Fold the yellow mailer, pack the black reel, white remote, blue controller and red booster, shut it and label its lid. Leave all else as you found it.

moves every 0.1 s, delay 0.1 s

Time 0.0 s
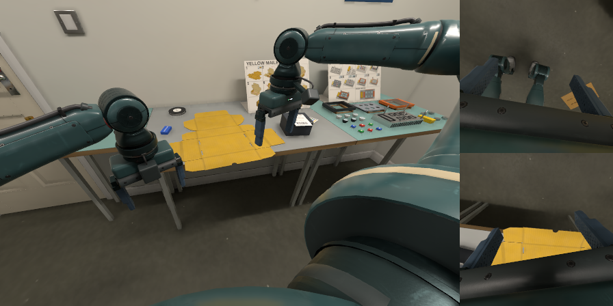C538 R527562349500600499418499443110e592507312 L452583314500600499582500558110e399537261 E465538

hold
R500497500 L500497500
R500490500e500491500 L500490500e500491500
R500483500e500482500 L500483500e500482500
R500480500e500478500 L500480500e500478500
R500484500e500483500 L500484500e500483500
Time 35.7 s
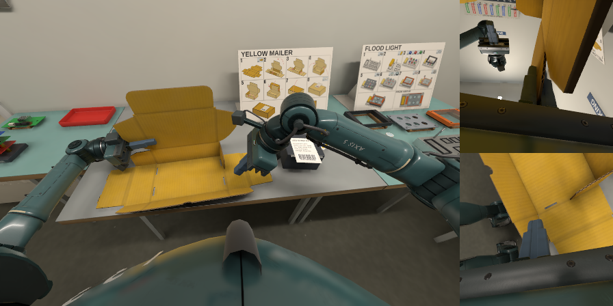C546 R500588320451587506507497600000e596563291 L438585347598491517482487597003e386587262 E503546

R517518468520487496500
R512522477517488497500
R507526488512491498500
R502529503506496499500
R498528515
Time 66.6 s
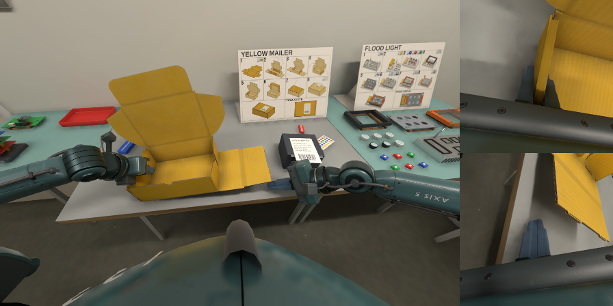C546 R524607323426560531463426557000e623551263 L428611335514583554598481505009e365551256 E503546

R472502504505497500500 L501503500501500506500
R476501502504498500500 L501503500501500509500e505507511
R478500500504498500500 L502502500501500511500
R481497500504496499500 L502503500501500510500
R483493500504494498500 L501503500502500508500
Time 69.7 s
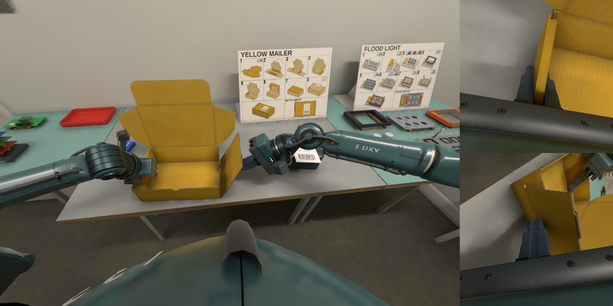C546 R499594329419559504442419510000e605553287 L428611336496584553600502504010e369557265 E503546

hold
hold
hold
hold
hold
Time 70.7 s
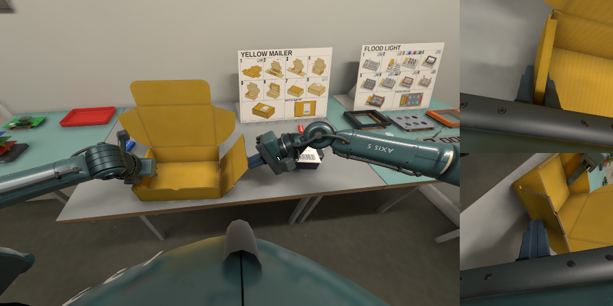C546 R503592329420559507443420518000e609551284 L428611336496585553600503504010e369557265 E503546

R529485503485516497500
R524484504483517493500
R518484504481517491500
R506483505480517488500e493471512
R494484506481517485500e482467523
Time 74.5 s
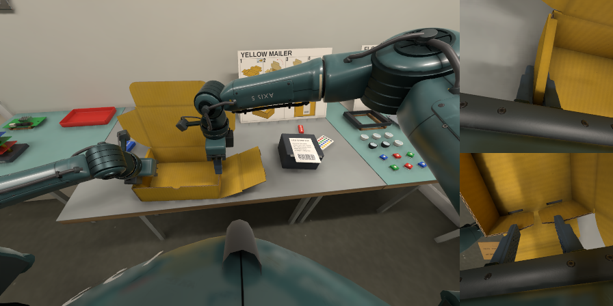C546 R486595333500600504496496600053e554520308 L428612336496585553600503504010e369557265 E503546

hold
R499512498497500499500
R499512498495500499500
R499512498494500499500
R499512499494500500503
R499512499494500500503
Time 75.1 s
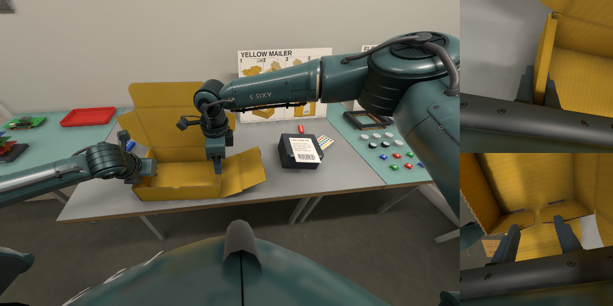C546 R486595333500600500496500600052e553521308 L428612336496585553600503504010e369558265 E503546

R500512500
R500512501497499499500
hold
hold
R500508502499499501500 L497515504
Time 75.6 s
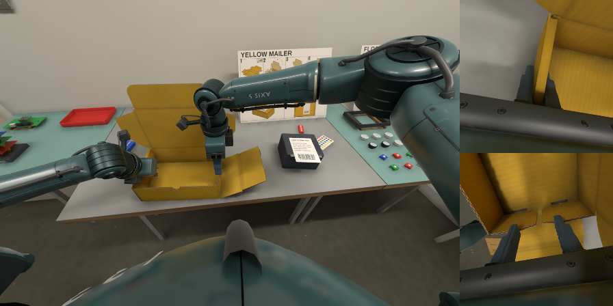C546 R486595332500600496496504600053e553522309 L428612336496585552600503504010e369558265 E503546

R500504502499499502500 L498513503503499500500
R501497502501498504500 L498509503503499499500
R501490503502498506500 L498506502
R501488502502498505500 L499503501503500499500
R501490501502498504500 L499502501
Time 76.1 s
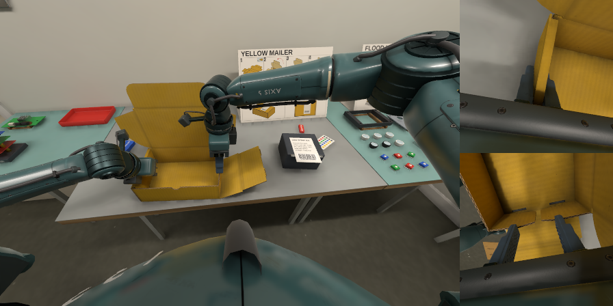C546 R487592332494600498493501600055e557520307 L429611335497585552600501505010e369557264 E503546

R500495500501499502500
hold
R499501500
hold
R501501500 L499503501502500500490
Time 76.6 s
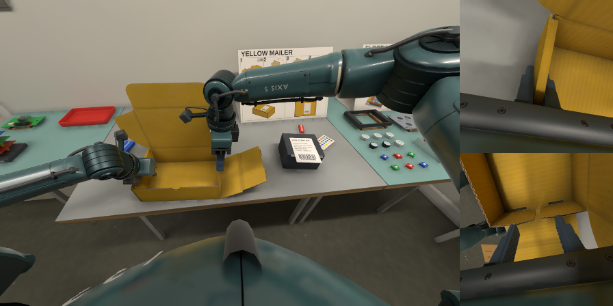C546 R487590332492600499492500600055e560519307 L429611335498585553600500505010e368557263 E503546

R506499498501498503500
R513497496503495507495
R523494493504491512500
R531493491506488515481e562501483
R538494489509487517500
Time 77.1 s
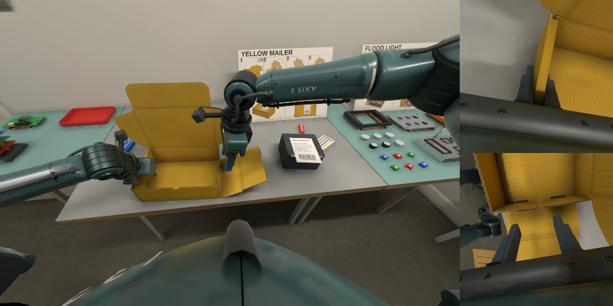C546 R492589330482598502485495599050e571519305 L429611335498585553600500505009e369557263 E503546

R541496487512487518478
R545500486515488519500
R546504487518489519474
R543510489519488516500
R537516492520486514500
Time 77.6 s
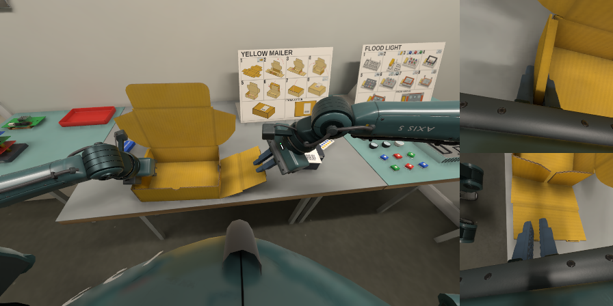C546 R516588323447582520470460586006e609527285 L429611335498585553600500505009e368557263 E503546

R528523496519485512500
R517528498517485510500
R502530502514488507500
R487528504512492505500e494514510
R474521507510494503500
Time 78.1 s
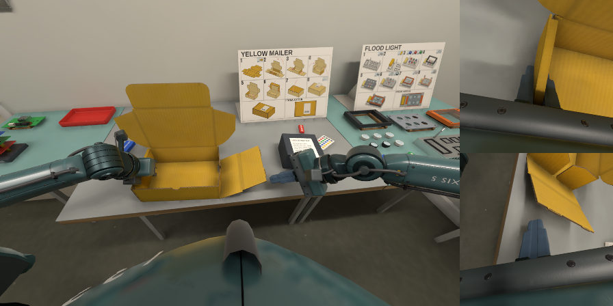C546 R526599323429565528463432564000e623541265 L429611335498585553600500505009e368557263 E503546

R466514508508495502500
R464507506507495501500
R466502504507494500500
R473495503507492498500e485499521
R479491503507489497500e485487521
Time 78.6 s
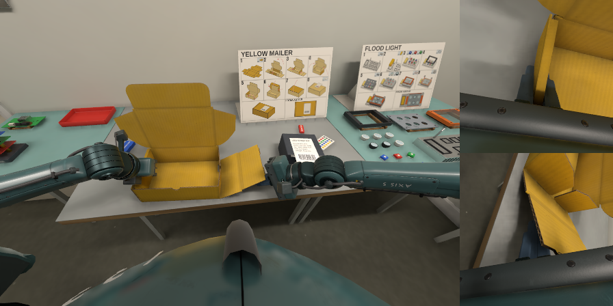C546 R511606325424558530460422548000e615547278 L429611335498585553600500505009e368557263 E503546

R484487504506486497500e488488516
R487487505506484497500e492497510
R488486506506482498500e493507507
R487486507506479498500e491513508
R487487507505480499500
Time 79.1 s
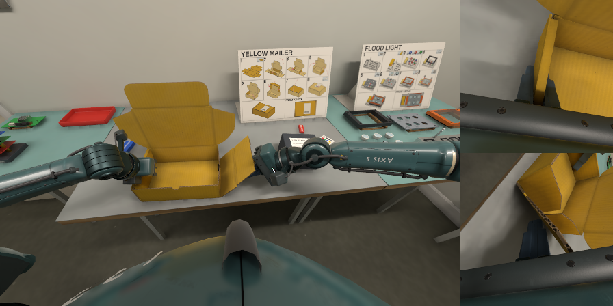C546 R501598328421559515445420525000e609544285 L428611335497585553600500506009e368557263 E503546

R490489505504485500500
R494493503503491501500
hold
hold
hold
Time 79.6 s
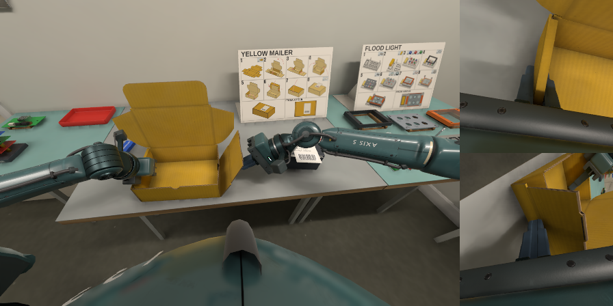C546 R498595330419559503442419509000e604549289 L428611335498585553600499506009e368556263 E503546

R499500501500500500500
R499499501501499499500
R497498502501498499500
R497497502501498499519
R497496502501497500500
R496495501501497500534
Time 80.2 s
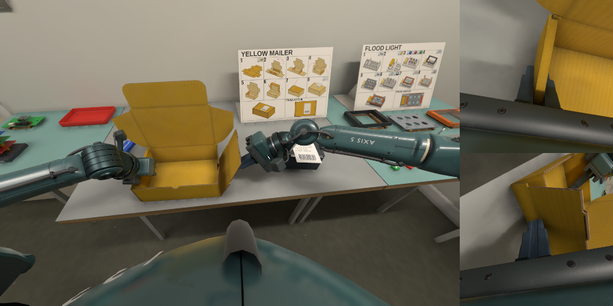C546 R497594330420560501440420506003e603548290 L428611335498585553600499506009e368556263 E503546

R496495501501497500500
R496495502502497499532
R497497501502497499500
R496496501501497499529
R496496501501497499500
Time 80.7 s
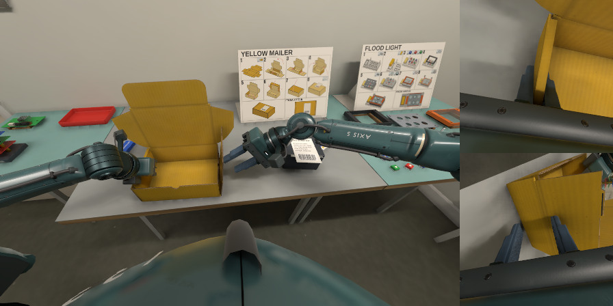C546 R495592330421561498439421501049e601548291 L429611335498585553600499505009e368556263 E503546

R495497501501497499526
R491498501501498499500
R485499500501499498516
R478501500501499496500
R474503500501500494500
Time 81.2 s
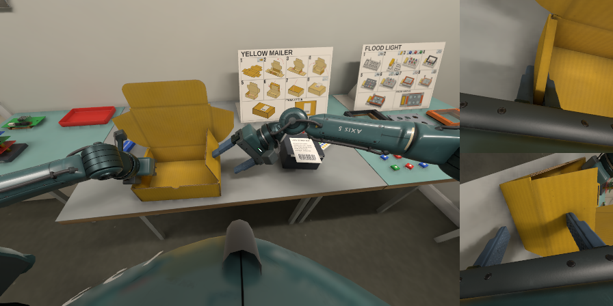C546 R490590331423563496437423497087e598546294 L429611335499585553600498505009e368556263 E503546

R475506500500500490500
R480508500500500487493e470476518
R489509501501500483500e469473516
R497509503502500481479e472472512
R502509504502500480500
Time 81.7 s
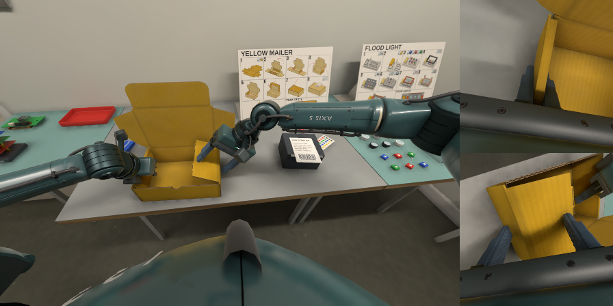C546 R481593331438578497422438496076e584537303 L429611335497585553600500506009e369557263 E503546

R503508504501500479484
R502507504501501479500
R501507503502501480494
R501510503501500482500
R500512503501500485500
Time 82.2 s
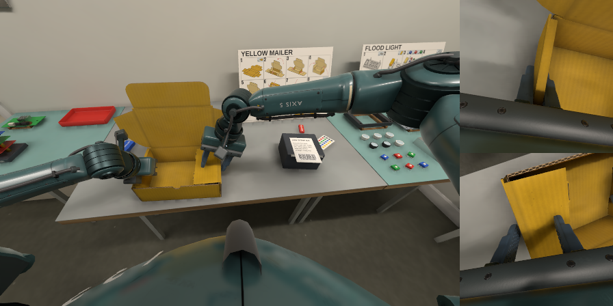C546 R482597332469595499405469495053e568526307 L429611335497585553600500506009e369557264 E503546

R501514502501500487500
R502515502501500487495
R504517502501500485500
R506516502501500483491
R506512502501500483500
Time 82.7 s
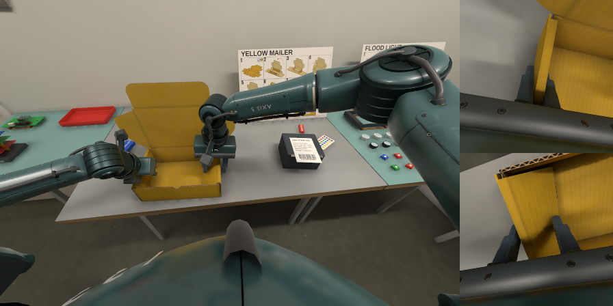C546 R483604333494600500400494495044e554524308 L429611335497585552600500506009e369557264 E503546

R505507502502500485490
R504503502503500490500
R502501501505500494490
R502501502506501496490
R501502503508501497490
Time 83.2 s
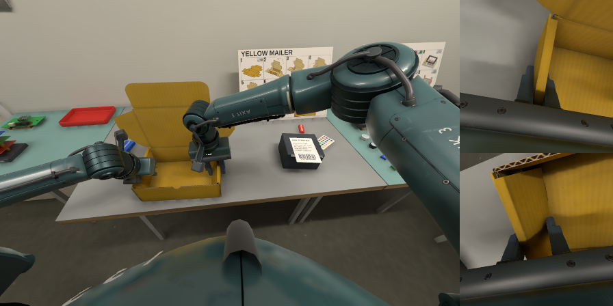C546 R484606333512599504401512495032e543524308 L429611335497585553600500506009e369557263 E503546

R501502504512501497490
R500502504516500498490e491483495
R500502504519500499500
R499503504519500501500
R498504503518499504490e498493498
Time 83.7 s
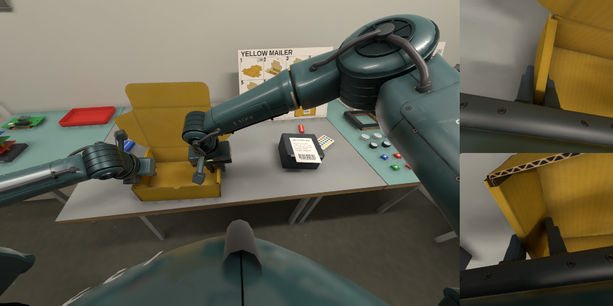C546 R485605336512595528401513498026e542517306 L428611335497585553600500506009e368557263 E503546

R497504502518498505490e502499500
R497504501518498507490e502499500
R496505500517497508490
R496505500514497506490
R497505500509498504492
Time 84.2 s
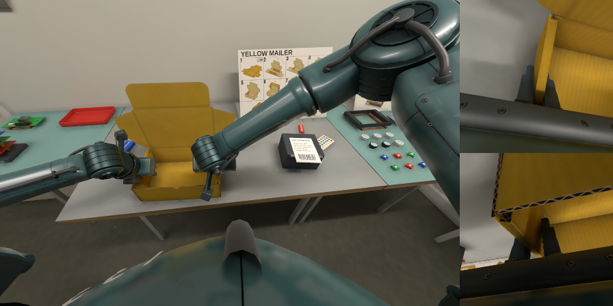C546 R485605338499583555400502496015e544514305 L428611335497585552600500506009e368557264 E503546

R497505499505500501493
R497505499502501500493
R497505499500501499494
R496505498500500499495
R496505498500500499495
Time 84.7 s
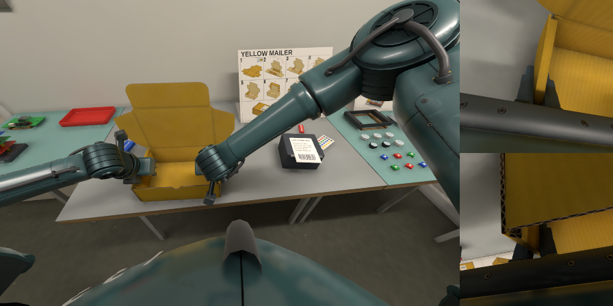C546 R485605338496580561400500495010e545513305 L428611335497585552600500506009e368557264 E503546

R496505498499500500495 L500502501
hold
R496505498499501500505
hold
R496506499
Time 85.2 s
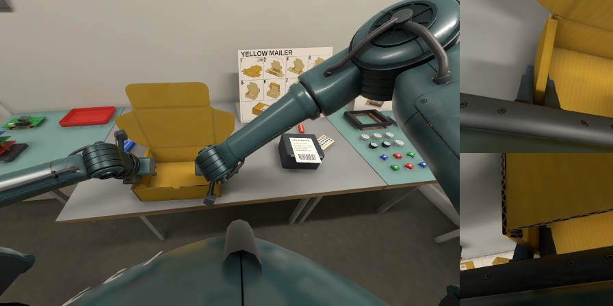C546 R486605338497579561400500495009e544513305 L428611335497585552600500506009e368557263 E503546

R496507501498500499500
R497510503496500498500
R498513505495501498500
R499515506495501497505
R500516506496501497500
